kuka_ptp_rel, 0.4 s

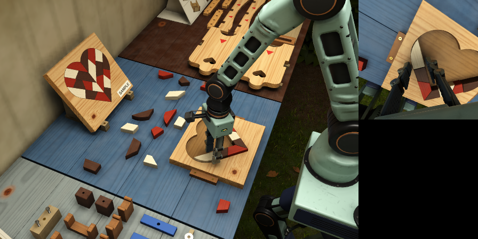R joints -9 21 -10 135 9 24 -53, 365 2 853, 0 0 -100, 70 -71 0, 40. Torso joints 340. Base. Camera 174 709 1735, 28 -64 -71, -91 -41 1

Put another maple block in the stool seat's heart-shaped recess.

PTP_REL {A1 3.04, A2 -0.47, A3 -1.42, A4 -5.43, A5 -0.75, A6 5.98, A7 -1.47}
GRIP(43.9)
